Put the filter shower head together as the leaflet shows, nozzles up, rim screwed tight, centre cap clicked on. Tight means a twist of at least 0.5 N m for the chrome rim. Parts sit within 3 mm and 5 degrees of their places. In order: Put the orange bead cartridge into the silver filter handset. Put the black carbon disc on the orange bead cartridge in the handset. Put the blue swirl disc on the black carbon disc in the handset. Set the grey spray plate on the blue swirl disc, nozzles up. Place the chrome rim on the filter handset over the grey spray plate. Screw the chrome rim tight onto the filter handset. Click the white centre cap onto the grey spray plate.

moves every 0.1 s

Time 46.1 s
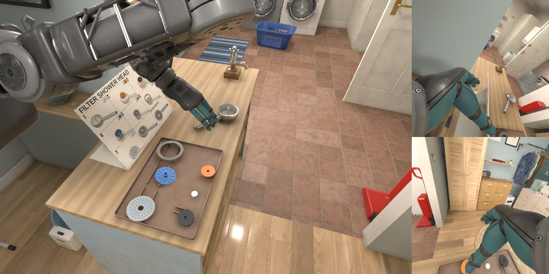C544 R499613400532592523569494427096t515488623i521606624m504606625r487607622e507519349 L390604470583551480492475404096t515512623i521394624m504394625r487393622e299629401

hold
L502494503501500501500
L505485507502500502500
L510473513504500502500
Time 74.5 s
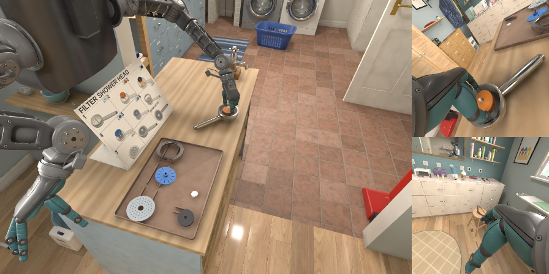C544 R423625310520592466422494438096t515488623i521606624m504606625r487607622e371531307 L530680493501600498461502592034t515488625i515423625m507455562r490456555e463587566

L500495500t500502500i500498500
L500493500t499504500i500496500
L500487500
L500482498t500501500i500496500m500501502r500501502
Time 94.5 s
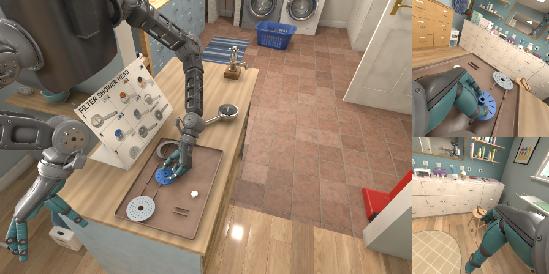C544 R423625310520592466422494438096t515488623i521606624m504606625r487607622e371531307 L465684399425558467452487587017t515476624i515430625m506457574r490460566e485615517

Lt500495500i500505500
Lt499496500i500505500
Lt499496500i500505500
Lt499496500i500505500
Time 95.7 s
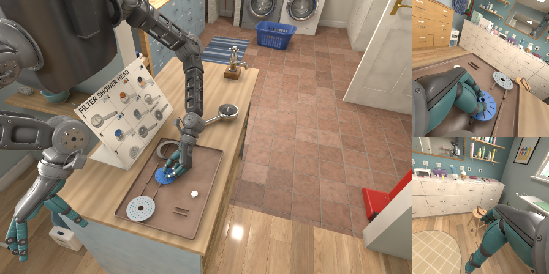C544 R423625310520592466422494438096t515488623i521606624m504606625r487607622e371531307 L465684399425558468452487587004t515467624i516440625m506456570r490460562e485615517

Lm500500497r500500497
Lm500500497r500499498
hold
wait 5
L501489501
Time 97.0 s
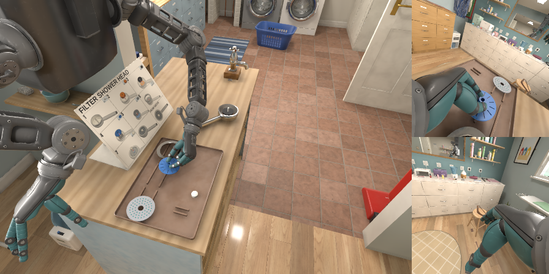C544 R423625310520592466422494438096t515488623i521606624m504606625r487607622e371531307 L471674406427559466451488586004t515468624i516440626m506456567r490459560e487608526

L531492542500498498500t501493498i501506498m500499499r500499499
L533496542500497497500t501492498i501507498m500499498r500499498
L533498543500498497500t501496499i500504499
L533498544499498498500r500501500
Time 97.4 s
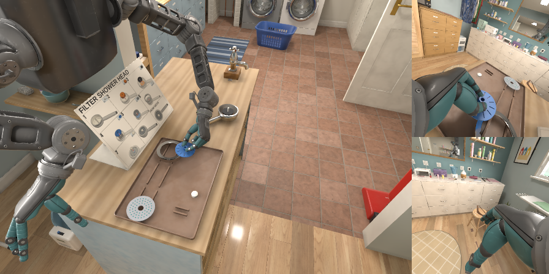C544 R423625310520592466422494438096t515488623i521606624m504606625r487607622e371531307 L483672421430562463447491584004t515467624i516440625m506455566r490458558e483602540

L533498543499498498500m500501501r500500501
L533498543500498497500r500500501e491487521
L534498543500497497500e492487518
L534497543500497497500e492488516
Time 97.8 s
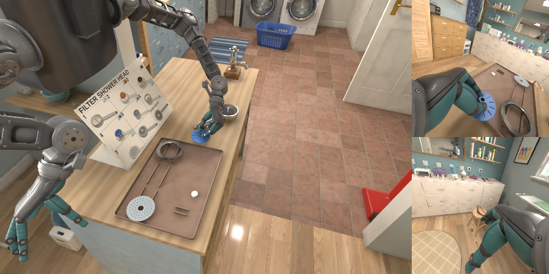C544 R423625310520592466422494438096t515488623i521606624m504606625r487607622e371531307 L500671442435565460443494582005t515468624i515439625m507456566r490458559e478597550

L532498543500498497500e493490513
L533498543500498497500e494491511
L533498543500497498500e496492508
L533498543499497498500
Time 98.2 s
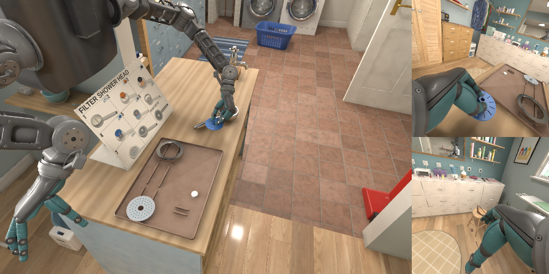C544 R423625310520592466422494438096t515488623i521606624m504606625r487607622e371531307 L515670461439567457440496580005t515468624i515439625m507456566r490458559e475593555

L533498543499498497500
L530498540500498497500
L527498534500498498500
L521499527500498498500
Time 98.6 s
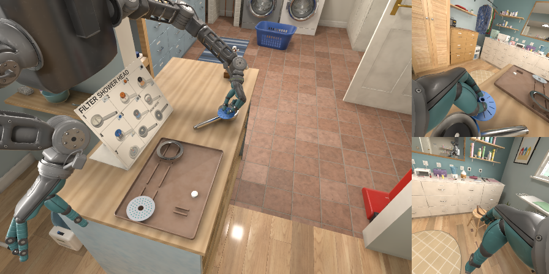C544 R423625310520592466422494438096t515488623i521606624m504606625r487607622e371531307 L527669476443569455438499578005t515468624i515439625m507456566r490458559e474592556

L514499519
L507500510
hold
hold
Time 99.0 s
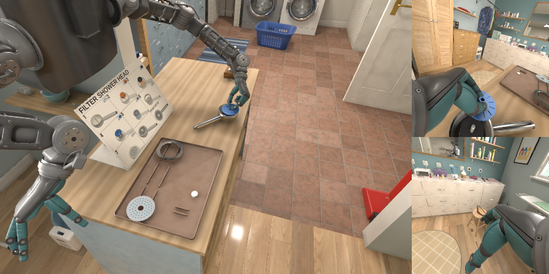C544 R423625310520592466422494438096t515488623i521606624m504606625r487607622e371531307 L532669483445570454436500577005t515468624i515439625m507456566r490458559e474592555

L500500500
L500500501
L499501507
L498503514
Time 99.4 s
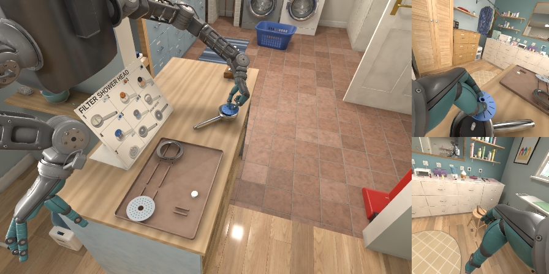C544 R423625310520592466422494438096t515488623i521606624m504606625r487607622e371531307 L532669485445570454437500577005t515468624i515439625m507456566r490458559e474592556

L496506522
L496508525e498496504
L497509518
L499507508
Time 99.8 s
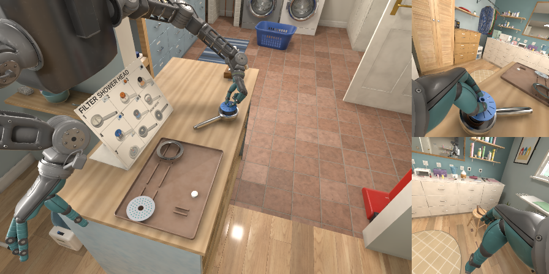C544 R423625310520592466422494438096t515488623i521606624m504606625r487607622e371531307 L531673494445570454436500577005t515468624i515439625m507456566r490458559e473591557

L499505500
hold
hold
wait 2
L500502500
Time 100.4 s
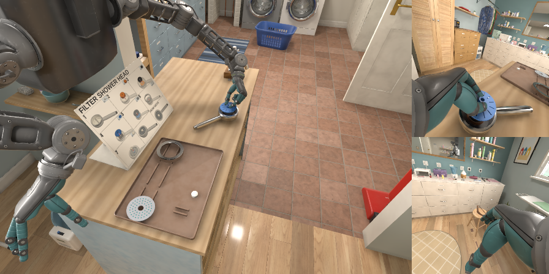C544 R423625310520592466422494438096t515488623i521606624m504606625r487607622e371531307 L531673493445570454437500577005t515468624i515439625m507456566r490458559e473592557

L500504501
L500505500
L500506500
L500506500
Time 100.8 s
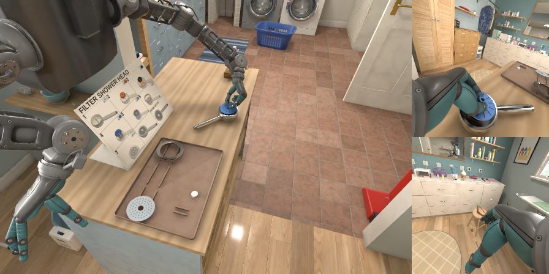C544 R423625310520592466422494438096t515488623i521606624m504606625r487607622e371531307 L531675494445570454437500577005t516468624i515439625m507456566r490458559e473593556

L500506500
L500505500
L500505500
L500506500t499496500i501505499
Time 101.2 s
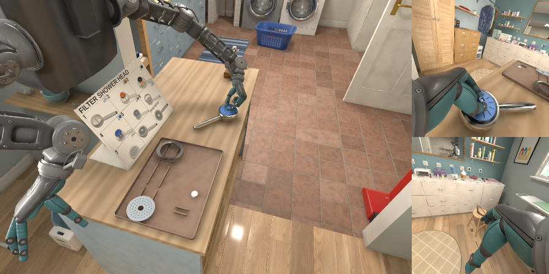C544 R423625310520592466422494438096t515488623i521606624m504606625r487607622e371531307 L531677494445570454437500577005t516468624i515439625m507456566r490458559e474595555

L499506499
L499505499e498507498
L500505500e497507498
Lt500495498e498505498
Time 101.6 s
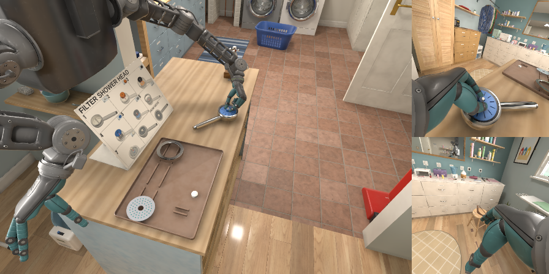C544 R423625310520592466422494438096t515488623i521606624m504606625r487607622e371532307 L531680494445570454436500577005t516468625i516439626m507456566r490458559e473597554

L499499499t499493498i501507498
Lm500499499r500500499
L500500500t499493498i501508497m500499498
Lt500493498r500499498
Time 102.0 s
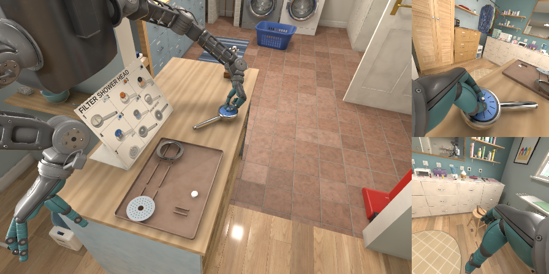C544 R423625310520592466422494438096t515488623i521606624m504606625r487607622e371531307 L531679493445570454437500577004t515467624i516440625m507455565r490458558e473597554

hold
hold
L500499500t500496499i501505499
L500497500t500499500i500501500r500500501
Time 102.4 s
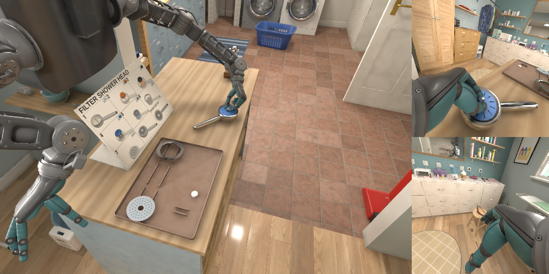C544 R423625310520592466422494438096t515488623i521606624m504606625r487607622e371531307 L531679494445570454437500577005t515467624i516440625m507455565r490457557e473597554

L500493500t500502500i500498500
L500489500t500504500i499496500
L500483500t500508500i499492500m500500502r500501501
L498479498t500519500i499481500m500501505r500502504
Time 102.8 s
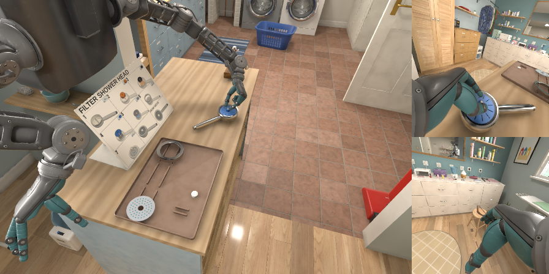C544 R423625310520592466422494438096t515488623i521606624m504606625r487607622e371531307 L531675493445570454436500577012t515472624i515435625m507455565r490457558e472594556

L491482486t500528500i500472500m500500504r500502506
L483488472t500530500i500470500m500500506r500501505e497487509
L476495461500501500500t500525498i500478499m500500505r500500504e498491506
L474499456i500487498e499497502
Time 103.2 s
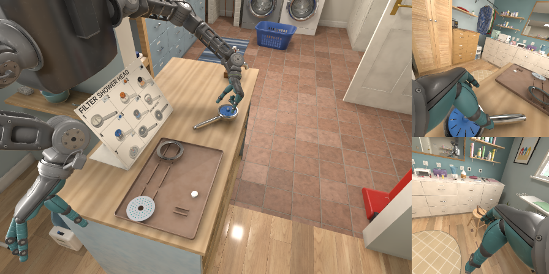C544 R423625310520592466422494438096t515488623i521606624m504606625r487607622e371532307 L524669483445570455437500578063t515506625i515400625m507456572r490459564e471589560

L472501453r500500502
L472502453
L472502454500501499500
L471502454m500500501
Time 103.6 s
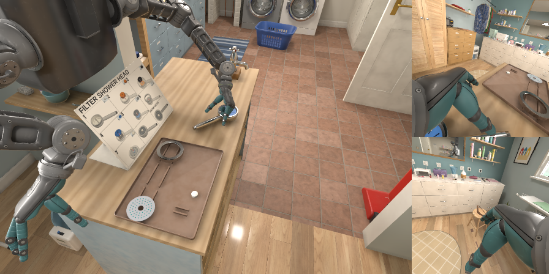C544 R423625310520592466422494438096t515488623i521606624m504606625r487607622e371531307 L512670463444570456438500578071t515512623i515395624m507456574r490459566e471591559

L472501453
L472501453e510509487
L472501453500501500500
L472501454
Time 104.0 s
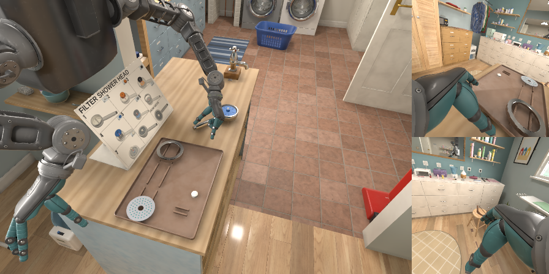C544 R423625310520592466421494438096t515488623i521606624m504606625r487607622e371531307 L499670443444570456438500579071t515512623i515395624m507456574r490459566e475595553

L471502453
L471501453501500499500
L473501454501501499500e524503471
L474501456
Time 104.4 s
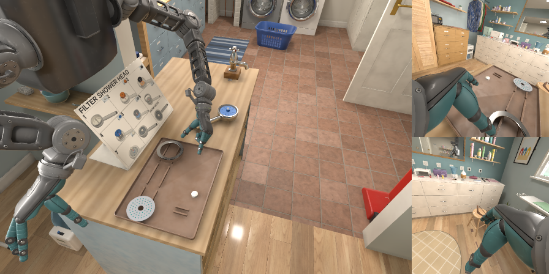C544 R423625310520592466421494438096t515488623i521606624m504606625r487607622e371532307 L488671425444571457439500579071t515512623i515396624m507456574r490459566e483599542

L473502457
L473501457500500500500
L473501456
L473502456
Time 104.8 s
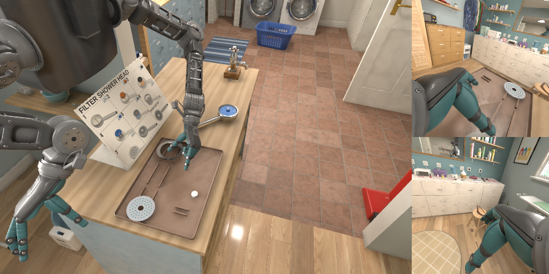C544 R423625310520592466421494438096t515488623i521606624m504606625r487607622e371532307 L475671404444571458440500580071t515512623i515396624m507456574r490459566e485609529

L472502454500500499500
L472502454500501499500
L472502454
L472502454
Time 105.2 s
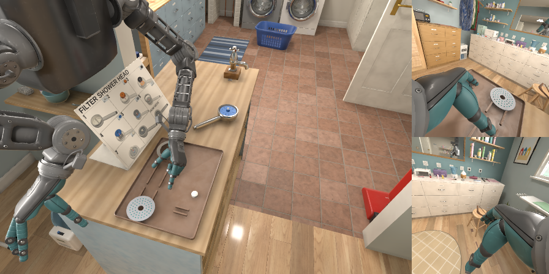C544 R423625310520592466421494438096t515488623i521606624m504606625r487607622e371532307 L463672384444571458441500581071t515512623i515396624m507456574r490459566e478622513

L474507458501500499500
L478514464e487513463
L486519477500501500500e491507474
L494520489e493505486
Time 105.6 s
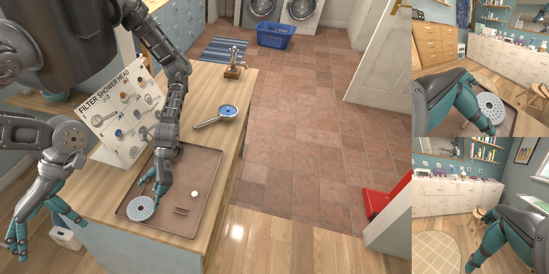C544 R423625309520592466421494438096t515488623i521606624m504606625r487607622e371531307 L453677368444572460442500581071t515512623i515396624m507456574r490459566e472629498

L498515498e495503495
Le498502499
L500501500
hold
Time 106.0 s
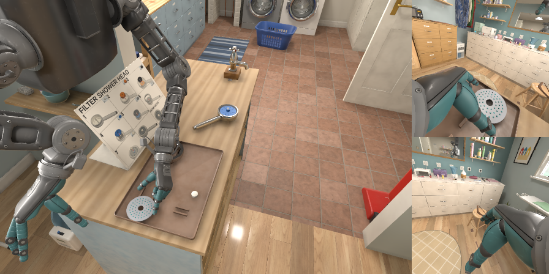C544 R423625310520592466421494438096t515488623i521606624m504606625r487607622e371532307 L453681368443572460442500581071t515512623i515396624m507456574r490459566e471630496

hold
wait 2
L498500498
L496501497
L495501496
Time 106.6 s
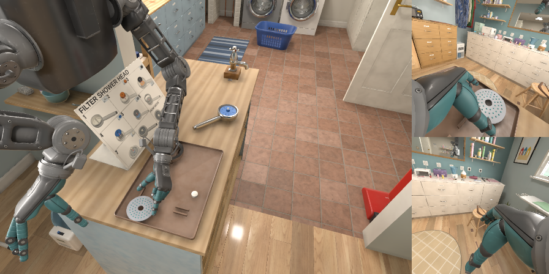C544 R423625310520592466422494438096t515488623i521606624m504606625r487607622e371532307 L452681367443572459442500581071t515512623i515396624m507456574r490459566e470630496

L496501497
L497501497
L497501497
L496501496
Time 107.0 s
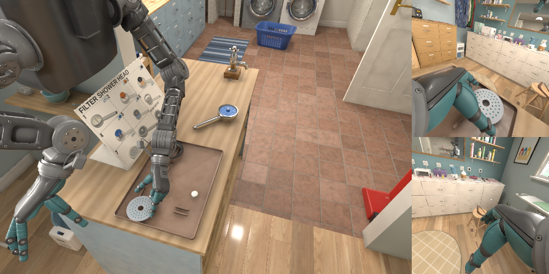C544 R423625310520592466422494438096t515488623i521606624m504606625r487607622e371532307 L450682366443572460442500581071t515512623i515396624m507456574r490459566e469631494

L495501496499500500500
L495502497
L496503497
L497503497
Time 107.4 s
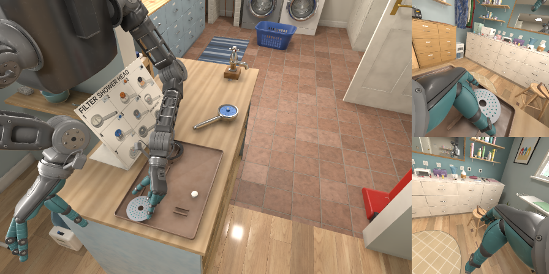C544 R423625310520592466422494438096t515488623i521606624m504606625r487607622e371532307 L448682364443571459442501581071t515512623i515396624m507456574r490459566e467632493

L498503498
L498504499
L498505499
L499505499499500499500
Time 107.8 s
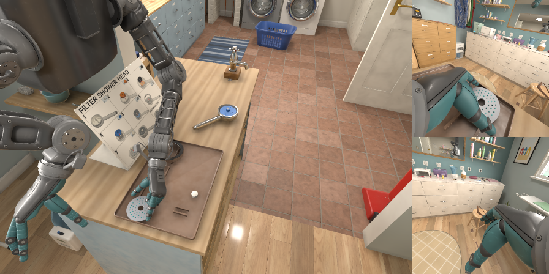C544 R423625310520592466422494438096t515488623i521606624m504606625r487607622e371532307 L448684363443571459442501581071t515512623i515396624m507456574r490459566e466632492

L500506500
L501506501
L500505500
L500505500
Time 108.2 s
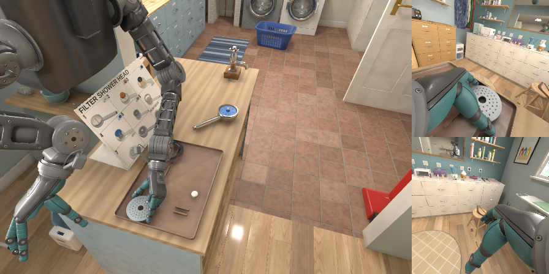C544 R423625310520592466422494438096t515488623i521606624m504606625r487607622e371532307 L448686363444572458442502581071t515512623i515396624m507456574r490459566e466633492

L500505500
L500500500
Lr500501500
hold
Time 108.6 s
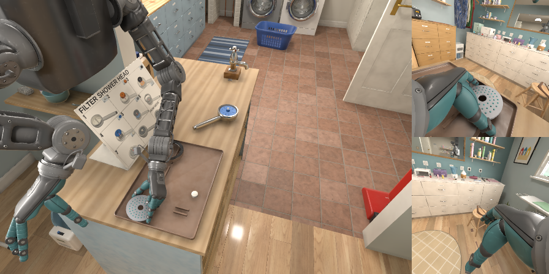C544 R423625310520592466422494438096t515488623i521606624m504606625r487607622e371532307 L448687363444572458442502581072t515513623i515396624m507456574r490460566e466633492

hold
hold
hold
hold
hold
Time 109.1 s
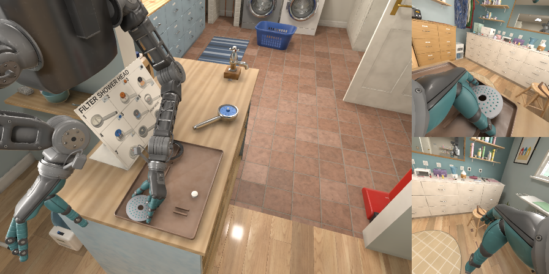C544 R423625310520592466422494438096t515488623i521606624m504606625r487607622e371532307 L448687363444572458442502581072t515512623i515396624m507456574r490460566e466633492

L500495501r500499500
L502488502
L507483505
L512482507
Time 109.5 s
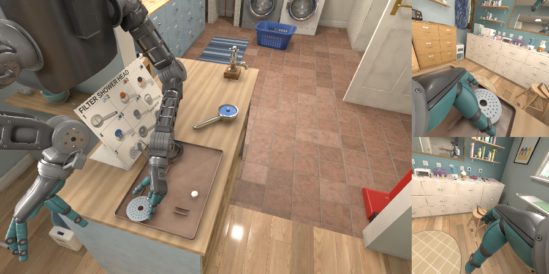C544 R423625310520592466422494438096t515488623i521606624m504606625r487607622e371532307 L449683364444572458442502581072t515512623i515396624m507456574r490459566e467632494

L512486508
L509492506
L504496503
hold
